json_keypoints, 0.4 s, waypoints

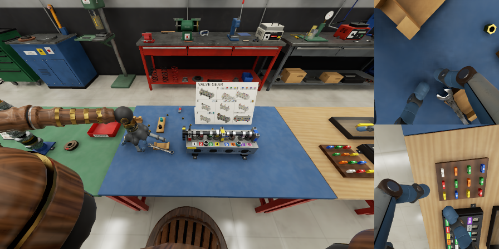R 500 -795 257, 0 0 -100, 74 -67 0, 39, tips 0 -29 179, 145 0 158, 0 29 178, -140 0 163. L 498 359 26, 11 -5 -99, 98 20 10, 19, tips 0 7 177, 139 0 164, 0 -32 179, -146 0 157. Base. Head 10 48. Camera 111 12 705, 65 12 -75, 18 -98 0
{"right": {"points": [500.0, -795.4, 377.3, 478.1, -775.7, 257.3, 521.9, -815.2, 257.3], "thumb": [0.0, -29.2, 178.9], "index": [145.3, 0.0, 157.8], "middle": [0.1, 29.4, 178.4], "ring": [-139.9, 0.0, 162.9]}, "left": {"points": [485.1, 364.2, 144.8, 517.6, 362.5, 27.6, 479.2, 354.7, 23.7], "thumb": [0.0, 7.4, 177.4], "index": [138.7, 0.0, 163.9], "middle": [0.5, -31.6, 179.0], "ring": [-146.2, -0.1, 157.2]}, "base": [0.0, 0.0, 0.000], "head": [0.176, 0.841]}

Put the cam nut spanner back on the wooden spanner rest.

{"right": {"points": [500.3, -795.5, 377.1, 478.2, -776.0, 257.2, 521.9, -815.3, 257.1], "thumb": [0.0, -29.1, 178.9], "index": [145.1, 0.0, 158.0], "middle": [0.1, 28.9, 178.3], "ring": [-145.5, 0.0, 157.2]}, "left": {"points": [485.1, 365.0, 149.2, 520.7, 364.0, 32.3, 475.9, 354.9, 27.7], "thumb": [0.0, 23.4, 179.4], "index": [144.2, 0.0, 159.3], "middle": [0.4, -23.7, 179.0], "ring": [-146.0, -0.1, 157.3]}, "base": [0.2, 0.0, 0.001]}
